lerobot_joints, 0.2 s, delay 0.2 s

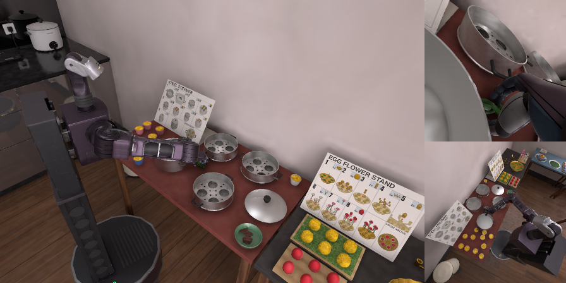R joints 76 26 -115 93 32 -64 105, 534 -79 20, 0 -1 -100, 98 -20 0, 37, tips 13 15 104, 20 64 105, 5 64 105, -8 34 55, -18 33 50. Torso joints 645. Base. Camera -71 -1013 1044, 47 64 -61, 83 -56 4
{"j1.pos": 76.2, "j2.pos": 26.2, "j3.pos": -115.2, "j4.pos": 92.7, "j5.pos": 32.2, "j6.pos": -64.1, "j7.pos": 105.1, "grip.pos": 45, "thumb_x.pos": 12.8, "thumb_y.pos": 14.6, "thumb_z.pos": 104.2, "index_x.pos": 19.6, "index_y.pos": 64.0, "index_z.pos": 105.2, "middle_x.pos": 5.2, "middle_y.pos": 63.8, "middle_z.pos": 105.0, "ring_x.pos": -8.3, "ring_y.pos": 33.7, "ring_z.pos": 55.3, "little_x.pos": -18.0, "little_y.pos": 33.1, "little_z.pos": 50.0, "t1.pos": 645.0, "forward.pos": 0.0, "left.pos": 0.0, "turn_left.pos": 0.0}

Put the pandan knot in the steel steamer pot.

{"j1.pos": 75.8, "j2.pos": 26.1, "j3.pos": -115.2, "j4.pos": 92.4, "j5.pos": 31.9, "j6.pos": -64.0, "j7.pos": 105.3, "grip.pos": 34, "thumb_x.pos": 12.7, "thumb_y.pos": 19.6, "thumb_z.pos": 104.2, "index_x.pos": 19.6, "index_y.pos": 59.0, "index_z.pos": 105.2, "middle_x.pos": 5.2, "middle_y.pos": 58.7, "middle_z.pos": 105.0, "ring_x.pos": -8.3, "ring_y.pos": 33.7, "ring_z.pos": 55.4, "little_x.pos": -17.7, "little_y.pos": 33.1, "little_z.pos": 49.3, "t1.pos": 645.1, "forward.pos": 0.0, "left.pos": 0.0, "turn_left.pos": 0.0}
